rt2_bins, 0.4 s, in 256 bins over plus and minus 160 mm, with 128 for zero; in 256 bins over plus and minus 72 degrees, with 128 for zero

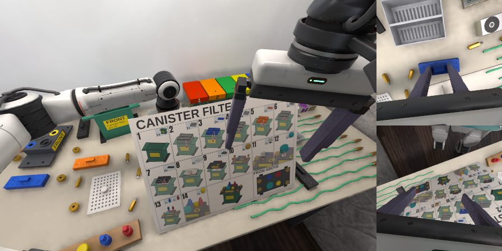R 362 -91 273, 0 0 -100, 0 100 0, 128. L 504 151 31, 0 0 -100, 31 -95 0, 44. Base. Head 12 45. Camera 150 17 516, 69 14 -71, 20 -98 0

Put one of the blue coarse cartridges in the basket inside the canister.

0 128 128 128 128 128 128 0 128 128 131 128 128 129 211 128 128 128 128 128
